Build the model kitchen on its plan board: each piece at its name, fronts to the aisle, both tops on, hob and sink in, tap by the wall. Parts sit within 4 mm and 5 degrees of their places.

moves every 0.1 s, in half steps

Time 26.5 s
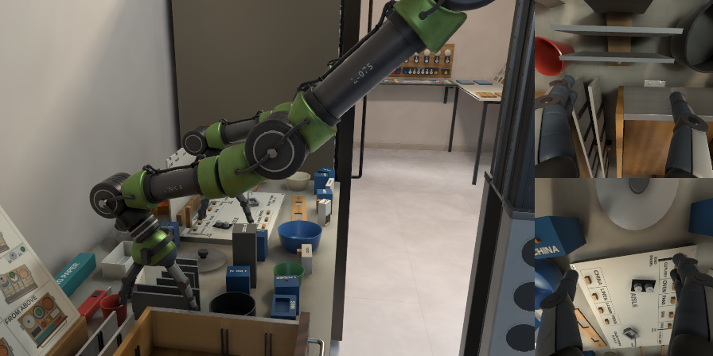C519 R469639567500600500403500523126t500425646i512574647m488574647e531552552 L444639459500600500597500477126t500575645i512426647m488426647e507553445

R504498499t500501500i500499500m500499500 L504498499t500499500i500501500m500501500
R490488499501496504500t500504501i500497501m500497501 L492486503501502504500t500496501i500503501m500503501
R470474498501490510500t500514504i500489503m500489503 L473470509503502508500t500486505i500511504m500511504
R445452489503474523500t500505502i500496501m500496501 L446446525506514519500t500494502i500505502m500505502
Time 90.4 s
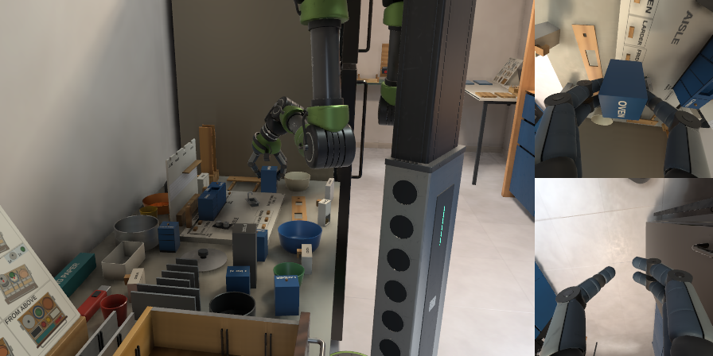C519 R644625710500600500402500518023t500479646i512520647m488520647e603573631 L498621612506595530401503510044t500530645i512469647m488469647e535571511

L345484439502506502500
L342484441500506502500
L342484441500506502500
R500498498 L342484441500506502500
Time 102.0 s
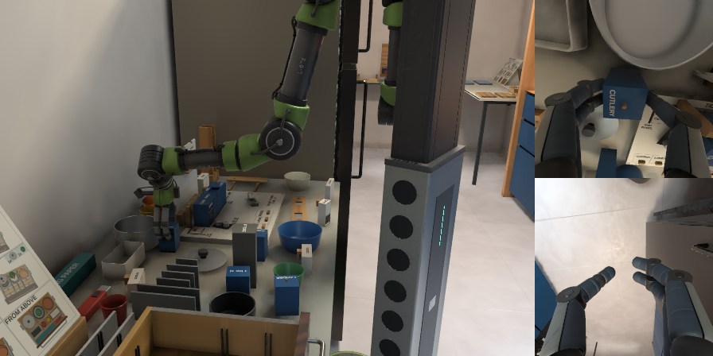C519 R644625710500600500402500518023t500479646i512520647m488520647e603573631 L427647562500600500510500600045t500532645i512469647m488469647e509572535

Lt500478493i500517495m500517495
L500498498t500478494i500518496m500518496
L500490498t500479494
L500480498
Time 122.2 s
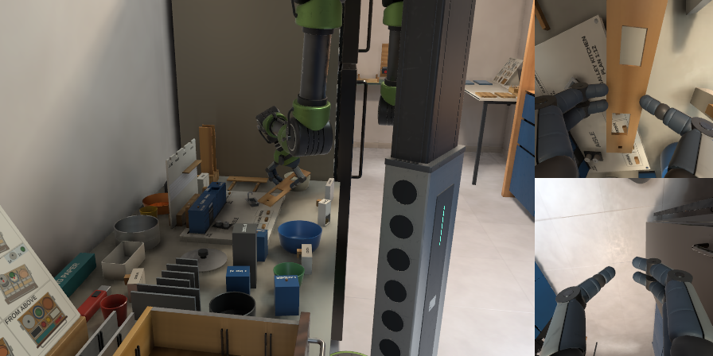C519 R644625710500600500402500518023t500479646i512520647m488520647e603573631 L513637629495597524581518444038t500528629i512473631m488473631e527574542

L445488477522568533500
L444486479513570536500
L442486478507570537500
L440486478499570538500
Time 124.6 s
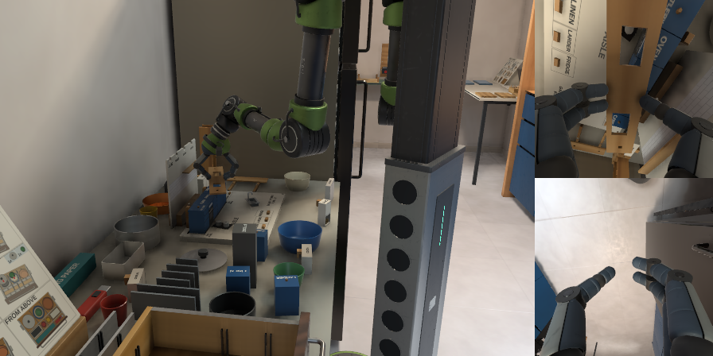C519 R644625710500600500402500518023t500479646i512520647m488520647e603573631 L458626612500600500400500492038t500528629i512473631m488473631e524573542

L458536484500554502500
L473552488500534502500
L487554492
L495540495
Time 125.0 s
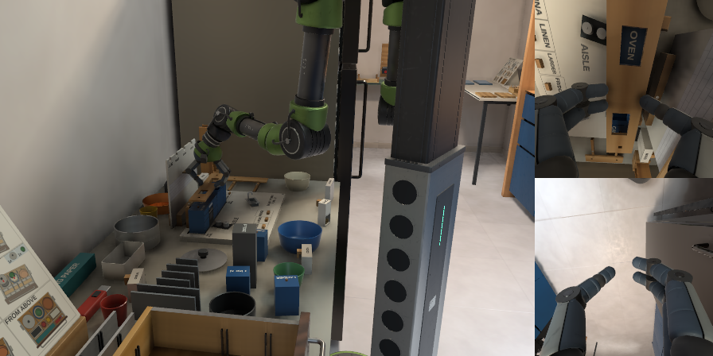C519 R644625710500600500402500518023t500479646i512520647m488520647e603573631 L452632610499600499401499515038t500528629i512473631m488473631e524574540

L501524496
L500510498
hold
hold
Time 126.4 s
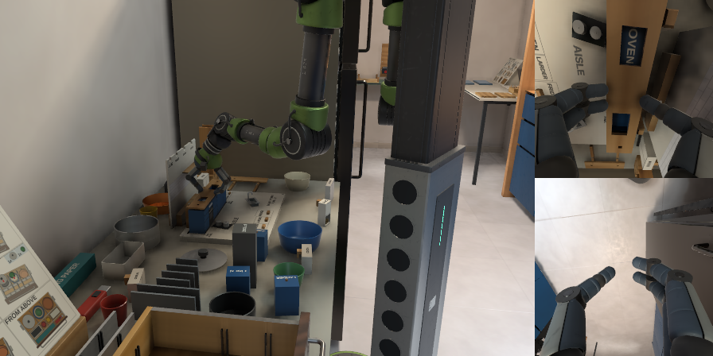C519 R644625710500600500402500518023t500479646i512520647m488520647e603573631 L452637610498600500401498517038t500528629i512473631m488473631e524574540

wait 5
Lt500498499i500501500m500501500
Lt500501500i500501500m500501500
Lt500502500i500498500m500498500
Lt500503500i500497500m500497500
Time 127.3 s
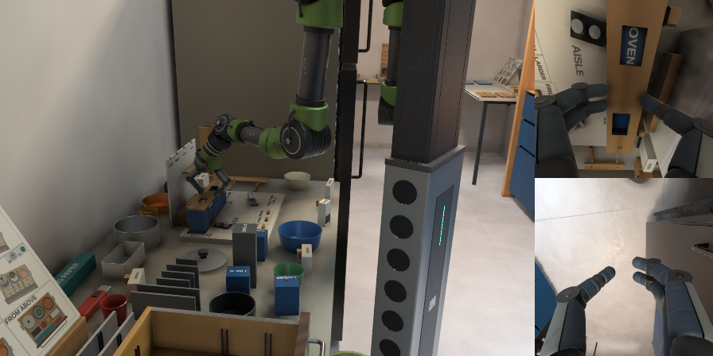C519 R644625710500600500402500518023t500479646i512520647m488520647e603573631 L452638610498600500401498517040t500529629i512472631m488473630e524574540

Lt500504501i500495500m500495500
Lt500506504i500494503m500494503
Lt500506504
Lt500505503
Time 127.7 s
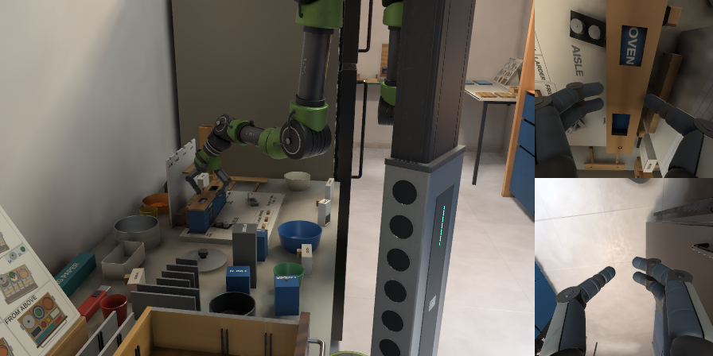C519 R644625710500600500402500518023t500479646i512520647m488520647e603573631 L452638610498600500401498517052t500536633i512466633m488466633e524574540

L501490496
L500474498t500499500
L500458498
L500444498t500498499
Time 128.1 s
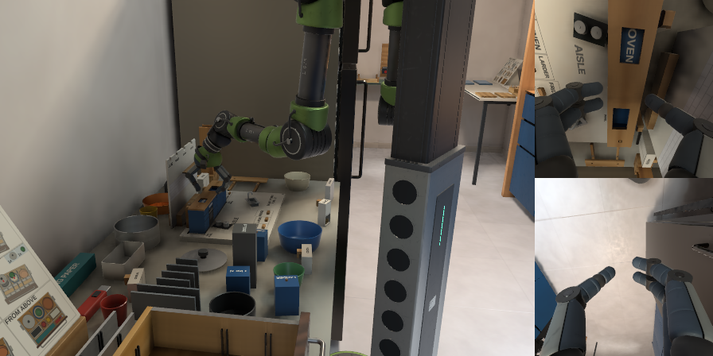C519 R644625710500600500402500518023t500479646i512520647m488520647e603573631 L452634610498600500401498517053t500536633i512466633m488466633e524574540

L502442496
L501446496
L500460498
L500476498
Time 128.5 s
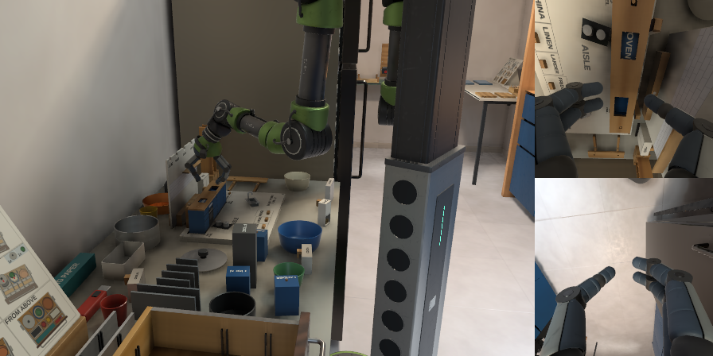C519 R644625710500600500402500518023t500479646i512520647m488520647e603573631 L452626610498600500401498517052t500535632i512466633m488466633e525574539

hold
hold
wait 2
Lt500502502i500498502m500498502
Lt500512508i500489508m500489508
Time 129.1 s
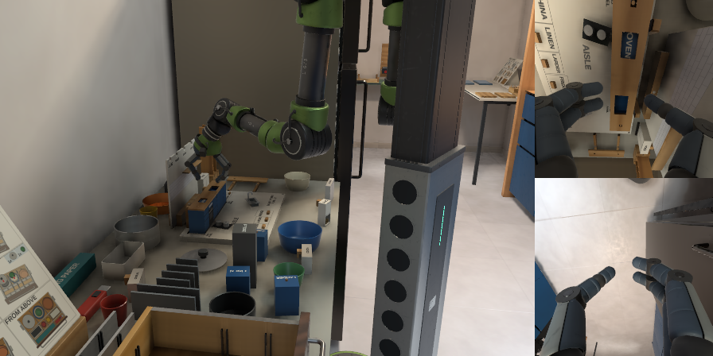C519 R644625710500600500402500518023t500479646i512520647m488520647e603573631 L452626610498600500401498517053t500535633i512466634m488466634e525574540

Lt500526513i500475513m500475513
Lt500534511i500469511m500469511
Lt500528505i500473505m500473505
hold
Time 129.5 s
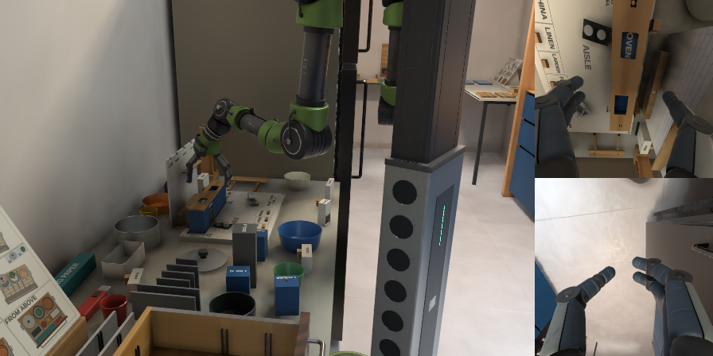C519 R644625710500600500402500518023t500479646i512520647m488520647e603573631 L452626610498600500401498517118t500569646i512433647m488433647e524574540

Li500493500m500493500
Lt500502500i500497500m500497500
hold
L511500506500494500500t500491500i500509500m500510500
L531504522500486500500t500488500i500512500m500512500
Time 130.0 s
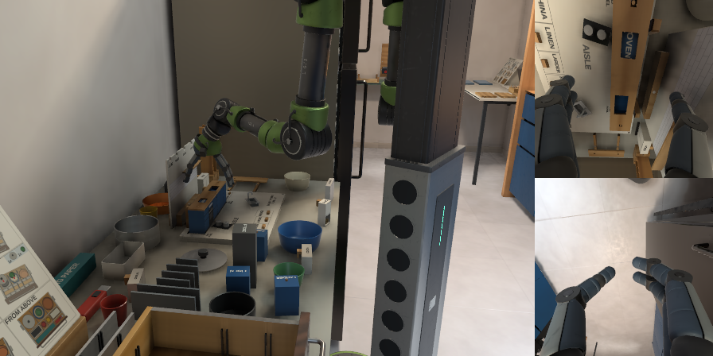C519 R644625710500600500402500518023t500479646i512520647m488520647e603573631 L452626610498600500401498516126t500573646i512428647m488428647e524574540

L546506534502480498500t500489500i500511500m500511500
L550506537500478498500t500489499i500510499m500510499
L548506534500480498500t500489500i500511500m500511500
L544506534500482498500t500489500i500511500m500511500
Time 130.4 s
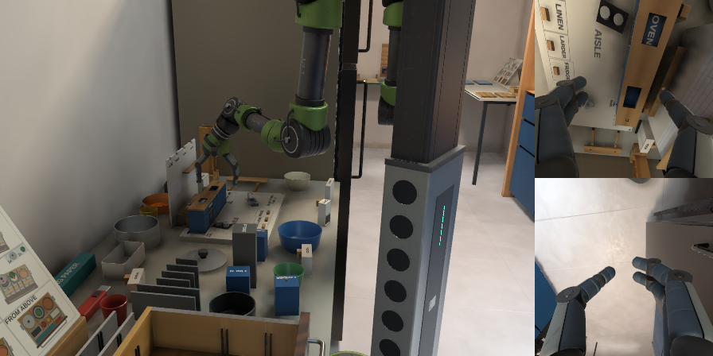C519 R644625710500600500402500518023t500479646i512520647m488520647e603573631 L459627616498600500400498505097t500558645i512443647m488444647e524573542

L542506532502482498500t500488500i500512500m500512500
L542506532502482498500t500488500i500511500m500512500
L542504532500482498500t500489500i500511500m500512500
L542504532500482498500t500494500i500506500m500506500
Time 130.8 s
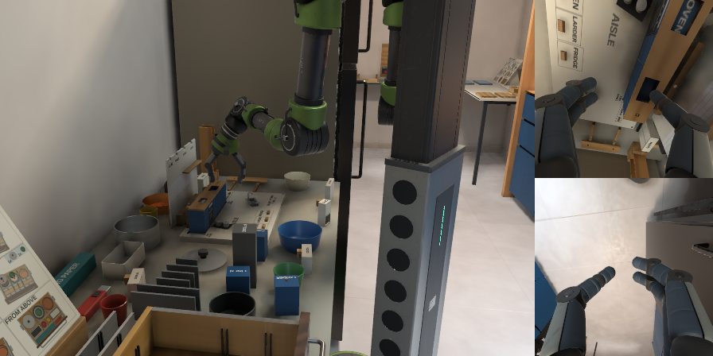C519 R644625710500600500402500518023t500479646i512520647m488520647e603573631 L466628622499600501400499495070t500544646i512456647m488457647e524573545

L542504532500482498500t500496500
L544504532500482498500t500497500i500503500m500503500
L545506530500480498500t500495500i500505500m500505500
L544506532500480498500
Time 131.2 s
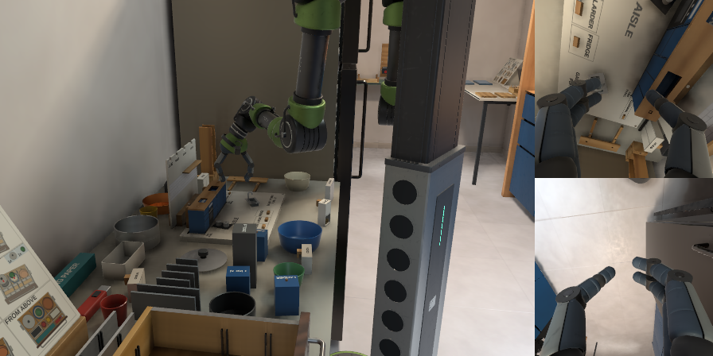C519 R644625710500600500402500518023t500479646i512520647m488520647e603573631 L473629627500600500401500485061t500539646i512461647m488462647e523572549

L542506532500482498500i500502500m500502500
L539508529500484498500i500502500m500501500
L535508527500484498500
L533508524500486498500
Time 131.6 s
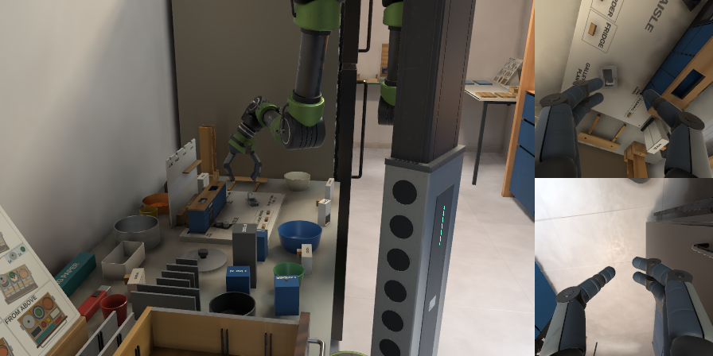C519 R644625710500600500402500518023t500479646i512520647m488520647e603573631 L479630632501600500403501476056t500537646i512464647m488464647e523571554

L533508522500486498500
L533508524500486498500
L530510520500488498500
L521510513
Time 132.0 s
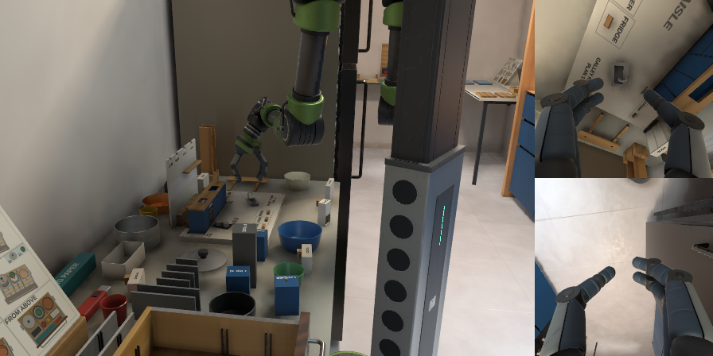C519 R644625710500600500402500518023t500479646i512520647m488520647e603573631 L484632636501600500405502468055t500537646i512464647m488464647e523570558

L511512506
L504512499
L502512498500498500500
L500512498
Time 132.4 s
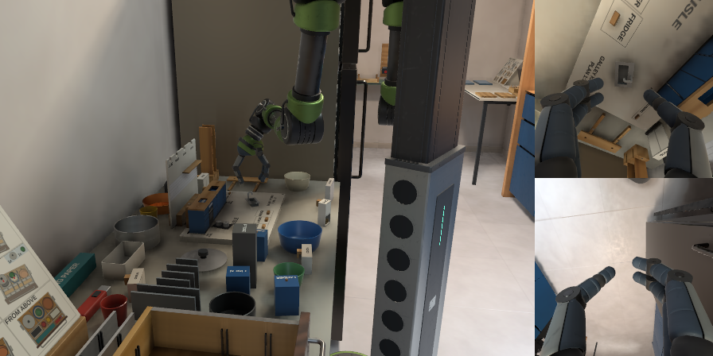C519 R644625710500600500402500518023t500479646i512520647m488520647e603573631 L486634637502600500406502467055t500537646i512464647m488464647e523570560

L502510498
L502510498
hold
L500504498
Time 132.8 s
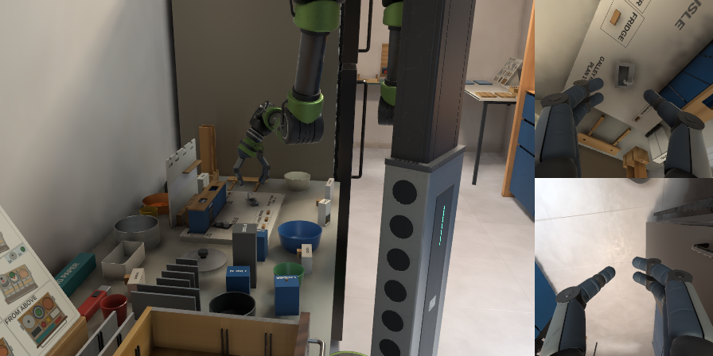C519 R644625710500600500402500518023t500479646i512520647m488520647e603573631 L486636638502600500406502466055t500537646i512464647m488464647e523570560

hold
hold
hold
L500524498
L500550498502500500500
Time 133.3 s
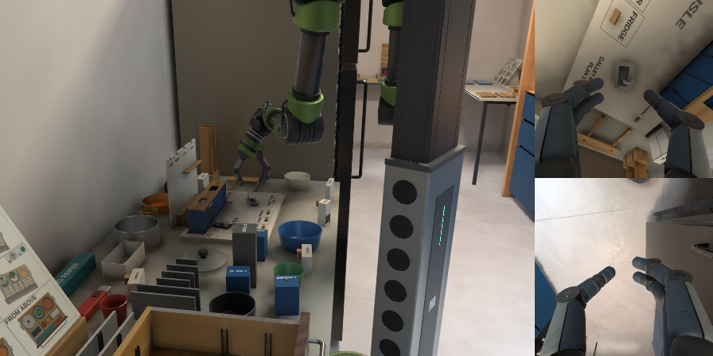C519 R644625710500600500402500518023t500479646i512520647m488520647e603573631 L486636638502600500406502466055t500537646i512464647m488464647e523570560

L501572496
L501580496
L501572496
L501558496
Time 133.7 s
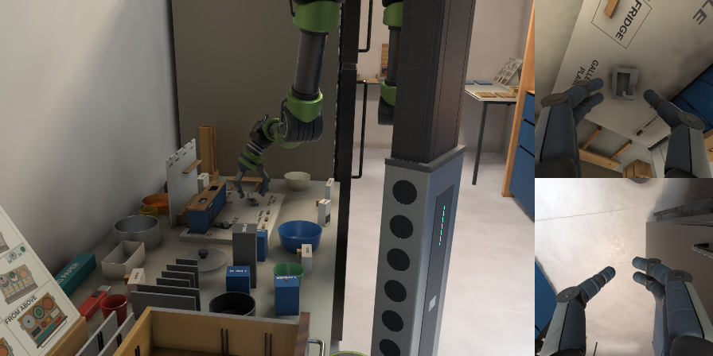C519 R644625710500600500402500518023t500479646i512520647m488520647e603573631 L486648638502600501406502466055t500537646i512464647m488464647e522569562

L501536496
L500518498
L500506498
hold
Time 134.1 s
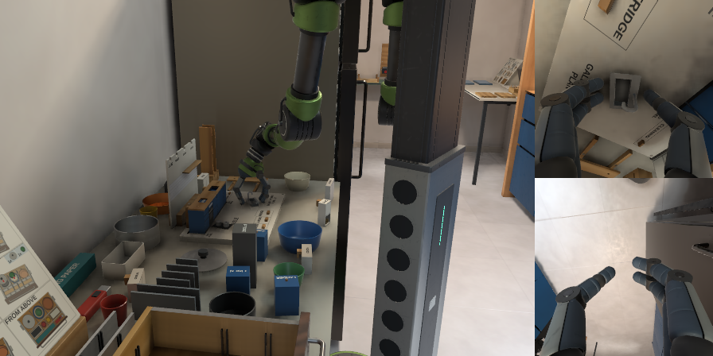C519 R644625710500600500402500518023t500479646i512520647m488520647e603573631 L486653638502600501406502466055t500537646i512464647m488464647e522569564

hold
Lt500496500i500505500m500504500
Lt500495500m500505500
Lt500495500i500505500m500505500
Lt500495500i500506500m500505500
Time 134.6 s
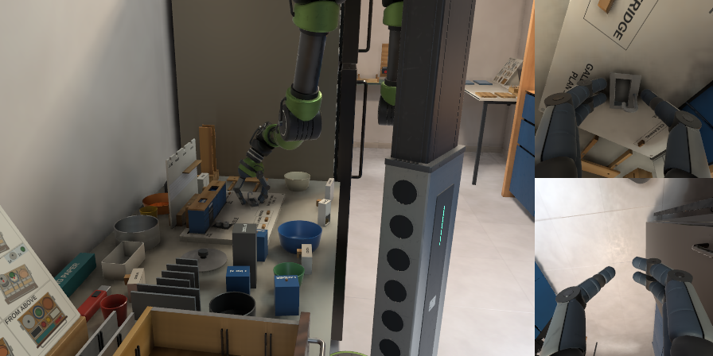C519 R644625710500600500402500518023t500479646i512520647m488520647e603573631 L486653638502600501406502466046t500532646i512469647m488468647e522569564

Lt500495500i500506500m500505500
Lt500494500i500506500m500506500
Lt500494500i500506500m500506500
Lt500494500i500506500m500506500
Lt500498499i500502499m500502499
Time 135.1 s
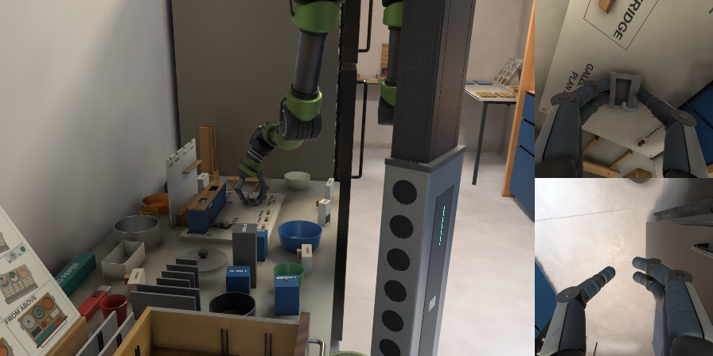C519 R644625710500600500402500518023t500479646i512520647m488520647e603573631 L486653638502600501406502466036t500527646i512474648m488474647e522569564

Lt500498499
L500498498
L500492498
L500484498m500501500
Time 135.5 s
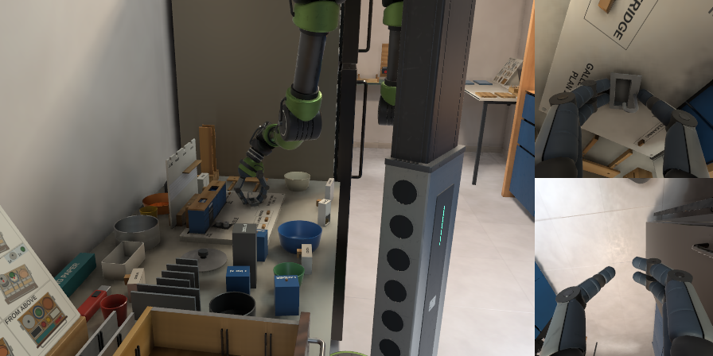C519 R644625710500600500402500518023t500479646i512520647m488520647e603573631 L486652638502600501406502466036t500527646i512474647m488474646e522569564

L501484496
L501488496
hold
hold
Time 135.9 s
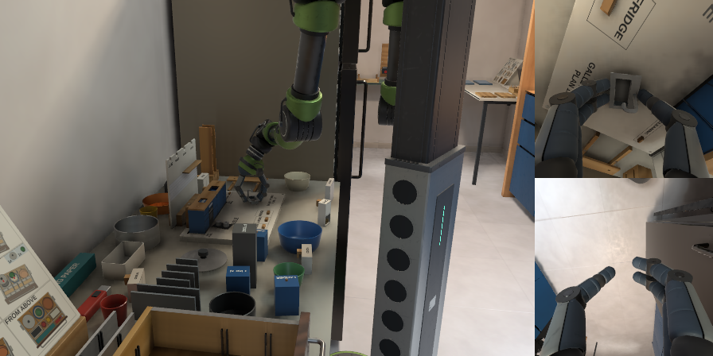C519 R644625710500600500402500518023t500479646i512520647m488520647e603573631 L486651638502600501406502466036t500527646i512474647m488473647e522569563

hold
L498474498
L493446495502502500500
L470420484503512504500
L441406470507526509500
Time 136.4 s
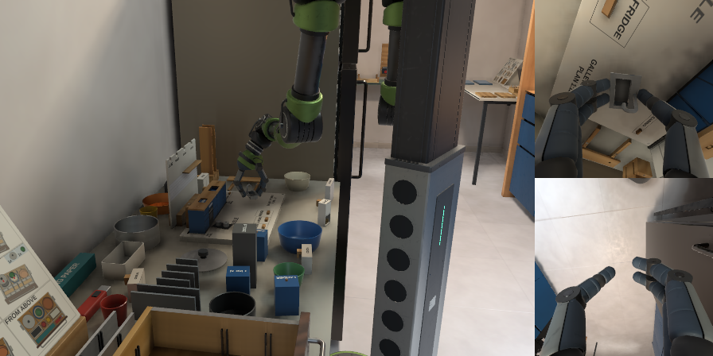C519 R644625711500600500402500518023t500479646i512520647m488520647e603573631 L485645637501600502405502468036t500527646i512474647m488473647e522570560

L413404456508538513500
L394408448510548517500
L382412442512552520500
L382422442511552522500
